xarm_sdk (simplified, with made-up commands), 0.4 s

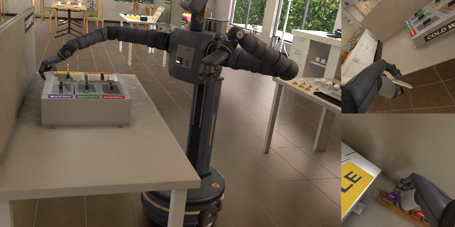R 657 -502 47, 12 -7 -99, 86 -50 14, 14, tips 15 33 124, 23 62 125, 6 62 125, -10 40 66, -22 39 59. L 370 371 220, 0 -1 -100, -96 26 0, 24, tips 15 -27 124, 23 -67 126, 7 -66 126, -10 -40 66, -21 -39 59. Base. Camera 1509 1255 576, -68 -65 -34, -71 70 9
right.set_servo_cartesian([657.1, -502.4, 47.0, 171.9, -0.3, 59.9])
right.set_gripper_position(125)
right.move_thumb(14.6, 32.5, 124.1)
right.move_index(23.3, 61.8, 125.1)
right.move_middle(5.9, 61.6, 125.3)
right.move_ring(-10.0, 40.3, 65.9)
right.move_little(-21.6, 38.8, 59.3)
left.set_servo_cartesian([370.5, 370.6, 220.2, -179.9, -0.4, -105.2])
left.set_gripper_position(213)
left.move_thumb(14.6, -27.4, 124.4)
left.move_index(23.4, -66.5, 125.6)
left.move_middle(6.7, -66.5, 125.8)
left.move_ring(-9.5, -40.1, 66.2)
left.move_little(-21.0, -39.5, 59.4)
base.move(0.0, 0.0, 0.0)

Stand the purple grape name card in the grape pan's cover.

right.set_servo_cartesian([657.4, -502.3, 45.7, 171.9, -0.3, 59.9])
right.set_gripper_position(77)
right.move_thumb(14.6, 36.5, 124.1)
right.move_index(23.4, 57.8, 125.1)
right.move_middle(5.9, 56.6, 125.3)
right.move_ring(-10.2, 40.2, 65.8)
right.move_little(-21.5, 38.9, 59.5)
left.set_servo_cartesian([370.4, 370.6, 220.2, -179.9, -0.4, -105.2])
left.set_gripper_position(214)
left.move_thumb(14.7, -26.8, 124.4)
left.move_index(23.4, -66.6, 125.6)
left.move_middle(6.7, -66.9, 125.8)
left.move_little(-21.7, -39.6, 58.8)
